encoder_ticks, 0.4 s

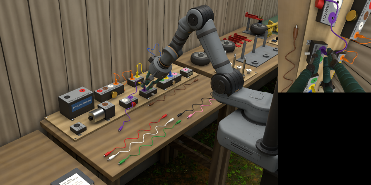R joints -13 15 29 125 -5 -9 38, 683 26 76, 56 0 -83, 41 87 28, 21. Torso joints 722. Base. Camera -401 1159 937, 61 -61 -50, -70 -71 1
1897,2221,2377,3470,1990,1941,2478,21,722,0,0,2048

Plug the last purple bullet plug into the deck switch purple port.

1895,2222,2314,3517,1986,1957,2477,21,722,0,0,2048
